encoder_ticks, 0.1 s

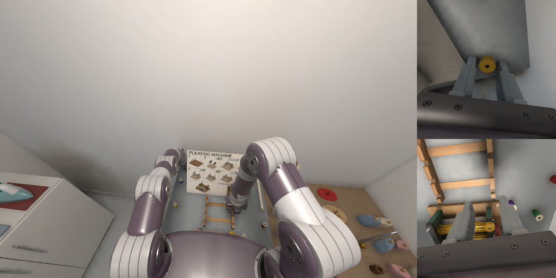R joints -22 14 48 113 1 4 -164, 297 -91 167, 0 0 -100, 10 -100 0, 40. L joints 7 82 22 30 10 38 -44, 610 232 23, 15 -9 -99, 50 87 0, 34. Torso joints 838. Base. Camera 26 9 918, 72 7 -69, 10 -100 0
1792,2212,2591,3335,2056,2097,185,40,2127,2980,2303,2393,2161,2478,1544,34,838,0,0,2048

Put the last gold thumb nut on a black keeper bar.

1793,2212,2591,3335,2056,2097,185,40,2127,2994,2298,2385,2162,2474,1542,34,838,0,0,2048
